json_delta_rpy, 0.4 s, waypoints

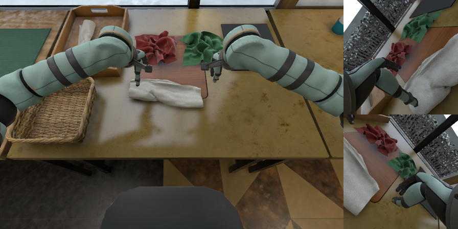R 543 -145 95, -11 0 -99, 99 0 -11, 14, tips 13 26 104, 18 53 105, 3 53 105. L 566 106 85, -5 2 -100, -98 18 6, 81, tips 12 9 104, 18 -87 105, 4 -89 106. Base. Head 0 52. Camera 164 0 542, 46 0 -89, 0 -100 0

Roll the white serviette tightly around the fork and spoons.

{"right": {"position": {"x": -9.4, "y": -9.8, "z": 2.5}, "rotation": {"roll": 0.0, "pitch": -1.0, "yaw": 0.0}, "thumb": {"thumb_x": 0.1, "thumb_y": -0.3, "thumb_z": 0.2}, "index": {"index_x": 0.0, "index_y": 0.1, "index_z": 0.0}, "middle": {"middle_x": 0.0, "middle_y": 0.2, "middle_z": -0.1}}, "left": {"position": {"x": -9.6, "y": -1.3, "z": -4.5}, "rotation": {"roll": -0.5, "pitch": -0.7, "yaw": 1.2}, "thumb": {"thumb_x": 0.0, "thumb_y": 1.6, "thumb_z": 0.1}, "index": {"index_x": 0.0, "index_y": -3.1, "index_z": -0.5}, "middle": {"middle_x": 0.1, "middle_y": -1.1, "middle_z": -0.2}}, "base": {"forward": -0.1, "left": -0.2, "turn_left": 0.0}}
